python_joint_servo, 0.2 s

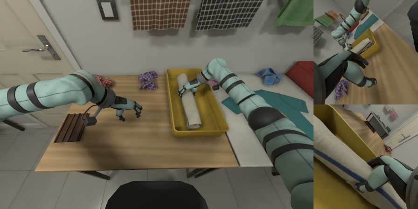R joints 64 36 -34 56 119 -98 -41, 599 -175 59, 0 0 -100, 1 100 0, 51, tips 13 10 104, 18 73 105, 4 74 105. L joints 67 69 -54 131 101 -67 25, 393 103 161, 0 0 -100, -34 94 0, 43, tips 13 -11 105, 18 -67 106, 3 -67 106. Torso joints 225. Base. Head 0 43. Camera 153 0 542, 62 0 -78, 0 -100 0
right.servo_j([1.114, 0.629, -0.597, 0.975, 2.085, -1.717, -0.709])
right.gripper.move(0.051)
right.move_thumb(0.013, 0.010, 0.104)
right.move_index(0.018, 0.073, 0.105)
right.move_middle(0.004, 0.074, 0.105)
left.servo_j([1.172, 1.198, -0.942, 2.284, 1.764, -1.168, 0.434])
left.gripper.move(0.043)
left.move_thumb(0.013, -0.011, 0.105)
left.move_index(0.018, -0.067, 0.106)
left.move_middle(0.003, -0.067, 0.106)
torso.move(0.225)
base.move(0.000, 0.000, 0.000)
head.move(-0.001, 0.750)

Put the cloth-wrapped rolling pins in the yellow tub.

right.servo_j([1.106, 0.638, -0.588, 0.952, 2.092, -1.727, -0.738])
right.gripper.move(0.036)
right.move_thumb(0.014, 0.030, 0.101)
right.move_index(0.018, 0.059, 0.104)
right.move_middle(0.004, 0.066, 0.104)
